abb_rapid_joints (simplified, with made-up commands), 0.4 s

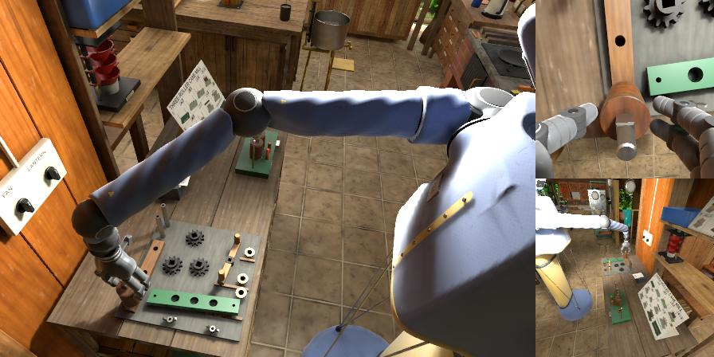R joints 88 -11 -115 50 -69 15 -27, 877 220 117, -2 1 -100, -100 -2 2, 65, tips 0 -44 176, 15 43 178, -15 43 178. Torso joints 899. Base. Camera 396 560 1116, 16 -67 -73, -95 -31 7
MoveAbsJ [87.6,-10.7,-115.2,50.1,-68.9,14.5,-27.0], v10, fine, tool0;
g_MoveTo 64.8;
Set_thumb [0.0,-44.4,176.2];
Set_index [15.2,42.8,178.0];
Set_middle [-15.2,43.0,178.2];
Set_torso [898.6];
Set_base [0.0,0.0,0.0];

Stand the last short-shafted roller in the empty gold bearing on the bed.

g_MoveTo 49.4;
Set_thumb [0.0,-36.5,176.3];
Set_index [15.2,34.5,178.0];
Set_middle [-15.2,34.7,178.3];
